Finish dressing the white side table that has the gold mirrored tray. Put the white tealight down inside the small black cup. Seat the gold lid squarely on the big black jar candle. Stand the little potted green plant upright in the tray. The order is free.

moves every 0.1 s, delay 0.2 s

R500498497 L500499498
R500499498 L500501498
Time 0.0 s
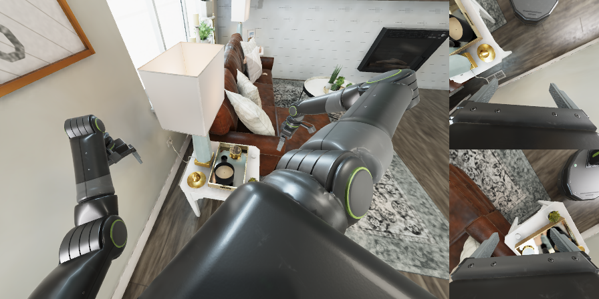C549 R582648390500600500434500425110e602546336 L407623328500600500435500424110e433594264

R501503498e501511499 L500505498e499503501
R501509498e501515500 L501510498e499509502
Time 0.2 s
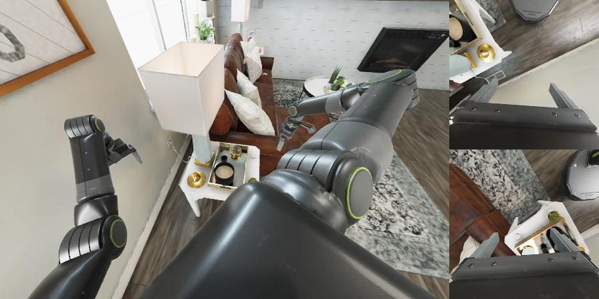C549 R582648390500600500434500425110e602547336 L407623328500600500435500424110e433594264

R500514498e500520500 L501515498e499514502
R500518498e502526499 L500519499e500517501
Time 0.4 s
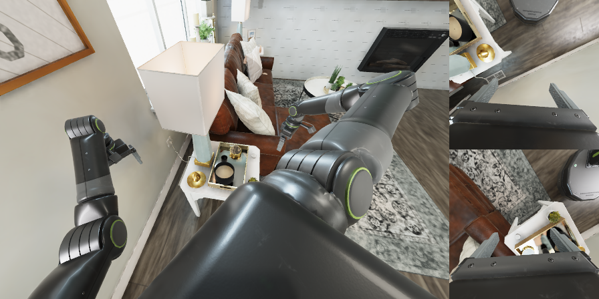C549 R582648390500600500434500425110e602546336 L407623328500600500435500424110e433593264

R500523498e504534496 L500524498e500520500
R501524498e504536496 L501525498e500520500
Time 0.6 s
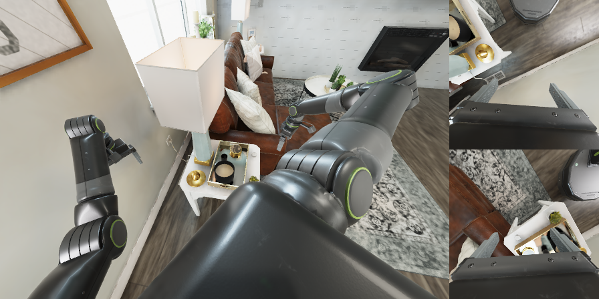C549 R582648390500600500434500425110e602546336 L407623328500600500435500424110e433593264

R501521498e502530498 L501522498e500519501
R500519498e501527499 L500520498e499518501
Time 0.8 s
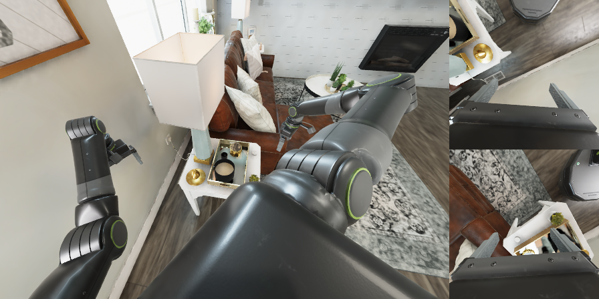C549 R582650390500600500434499425110e603547335 L407625328500600500435500424110e433593264

R500519497e501527499 L500520498e499518501
R500518497e501524499 L500519498e499517501
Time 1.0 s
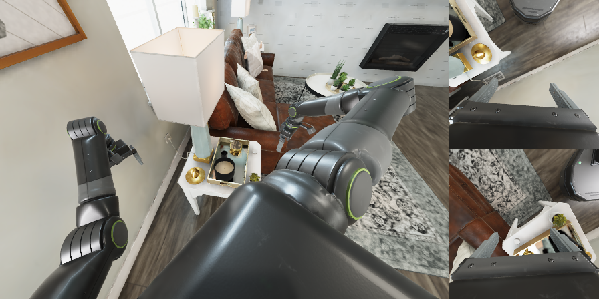C549 R582650390500600500434500425110e603549335 L407625328500600500435500424110e433594264

R500518498e501525499 L500519498e499517501
R500517498e500524500 L500518498e499517502
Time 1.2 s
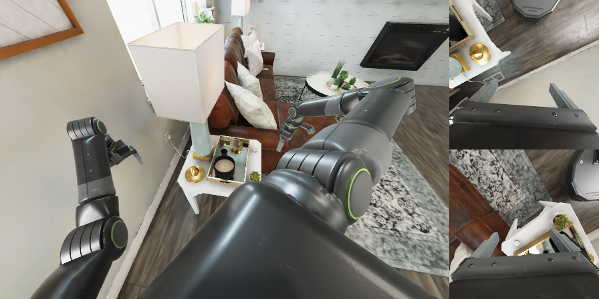C549 R582650390500600500434500425110e603549335 L407625328500600500435500424110e433594264

R501518498e500524500 L501518498e499518502
R501520498e501528499 L501520499e500519501
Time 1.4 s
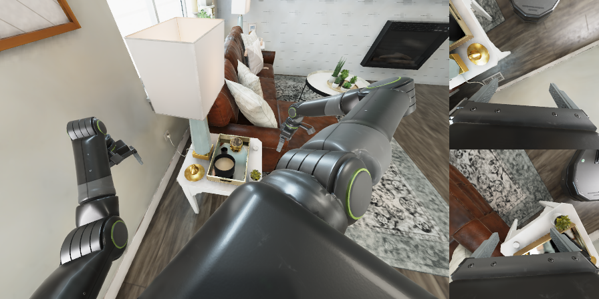C549 R582650390500600500434499425110e603550335 L407625328500600500435500424110e433595264

R500520498e501528499 L500521499e499519501
R500518498e500524500 L500520498e499519501
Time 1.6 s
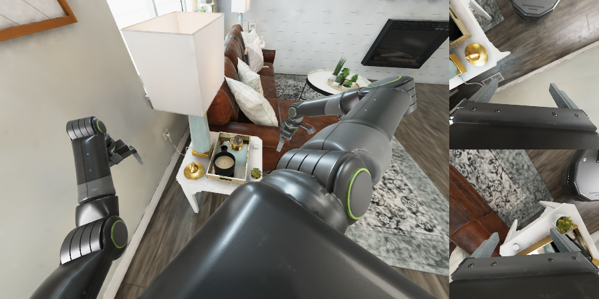C549 R582650390500600500434500425110e603548335 L407625328500600500435500424110e433593264

R500518498e500524500 L500519498e499519501
R501519498e501527499 L500521498e500519501
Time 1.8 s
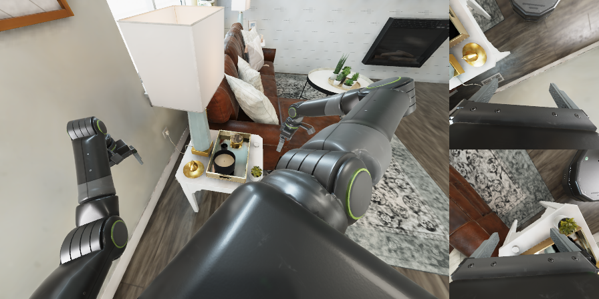C549 R582650390500600500434499425110e603549335 L407625328500600500435500424110e433593264

R501519498e501527499 L500520498e500518501
R500518499e501525499 L501519498e499518501
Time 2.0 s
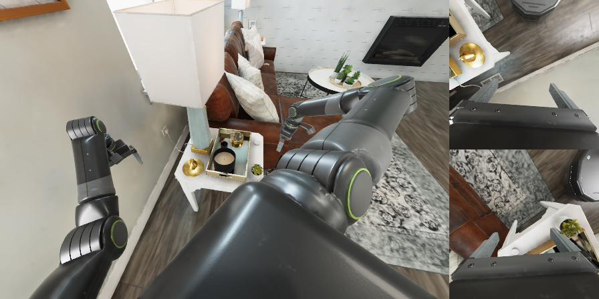C549 R582650390500600500434500425110e603548335 L407625328500600500435500424110e433593264

R500516499e500522500 L501517499e499518502
R500513498e498514502 L500514499e498516502
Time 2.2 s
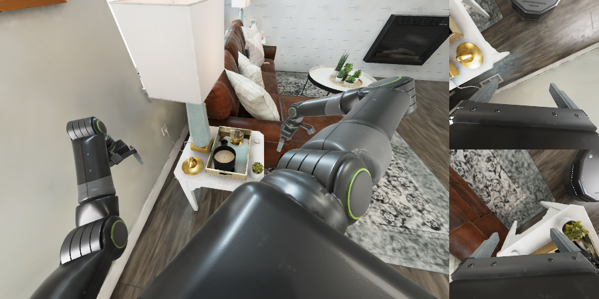C549 R582650390500600500434500425110e603550335 L407625328500600500435500424110e433595264

R500508498e498510502 L500509498e498511502
R500502498
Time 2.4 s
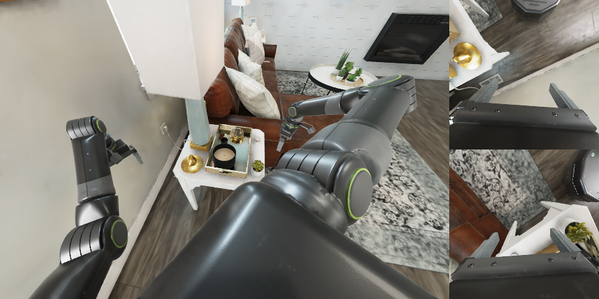C549 R582649390500600500434500425110e603548335 L407624328500600500435500424110e433593264

hold
hold
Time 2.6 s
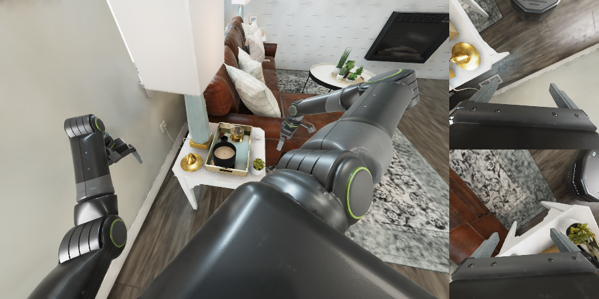C549 R582648390500600500434500425110e602546336 L407623328500600499435500424110e433594264

hold
hold
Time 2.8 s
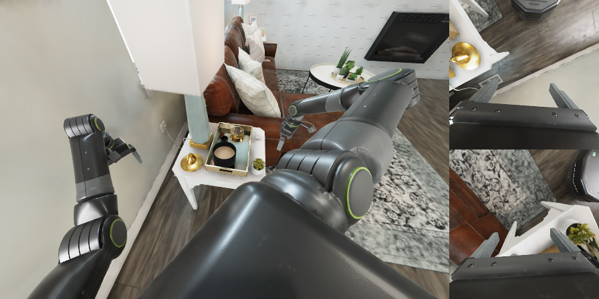C549 R582648390500600500434500425110e602546336 L407623328500600500435500424110e433594265

R498500503503501501460 L500500499
R494503509505503503460
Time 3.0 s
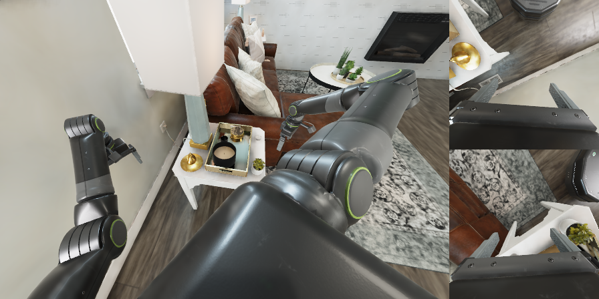C549 R582648390500600500434500425110e602546336 L407623328500600500435500424110e433594265

R490505516507504505460
R487508521510505507500
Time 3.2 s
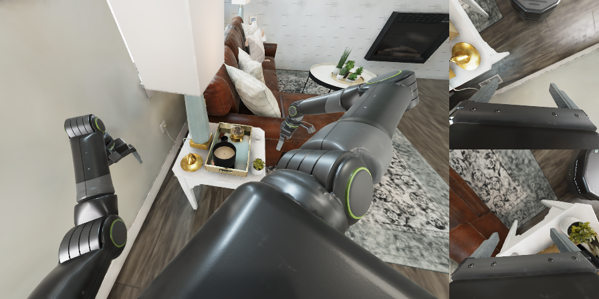C549 R581649391499600502433501425110e602547336 L407623328500600500435500424110e433594265

R485509525512506507500
R484510529513508507500
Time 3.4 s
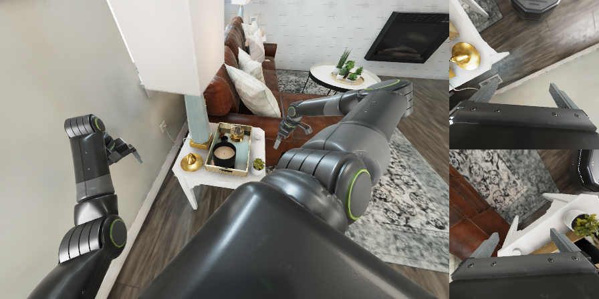C549 R579650396494600508431502428110e603552335 L407623328500600500435500424110e433594265

R481512533511509508460
R479514536509509507466
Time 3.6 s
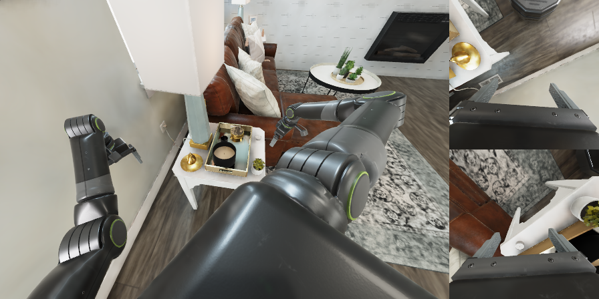C549 R575653402490598517427504432095e604558334 L407623328500600500435500424110e433594265

R479515538505510505500
R479516537501510504500
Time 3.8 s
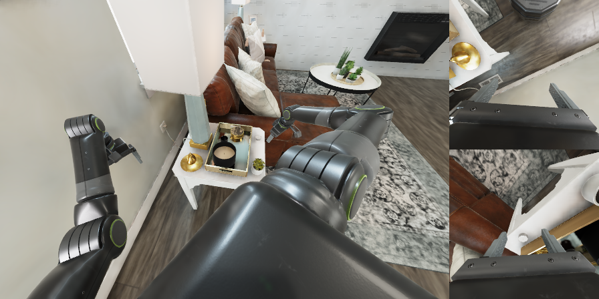C549 R571656410485596525422504437067e602567333 L407623328500600500435500424110e433594265

R481517531500509503500
R485517523500507502500
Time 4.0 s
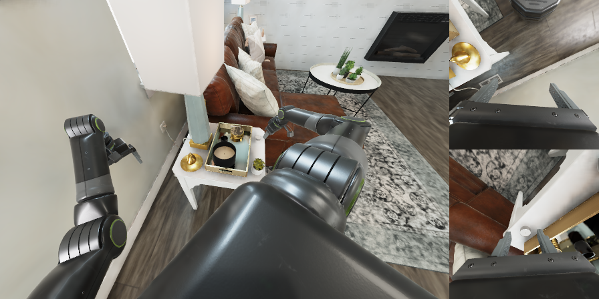C549 R566660418484594529417503444054e597579335 L407623328500600500435500424110e433594265

R492514514500504501500
R496510506501502500500
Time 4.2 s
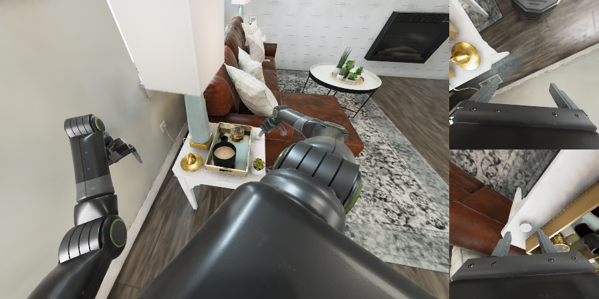C549 R562664425483594529414501449054e588587339 L407623328500600500435500424110e433594264

R499505501
hold
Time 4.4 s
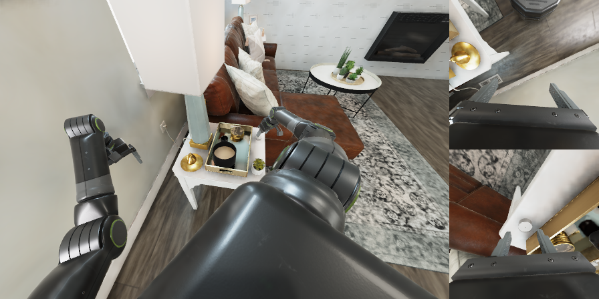C549 R560668428484594530413500451054e580592342 L407623328500600500435500424110e433594264

hold
hold
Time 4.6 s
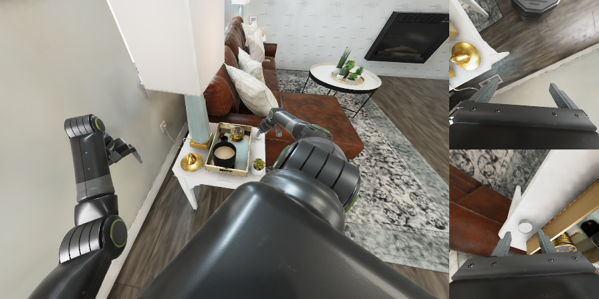C549 R560668428484594530413500451054e580593342 L407623328500600500435500424110e433594264

hold
hold
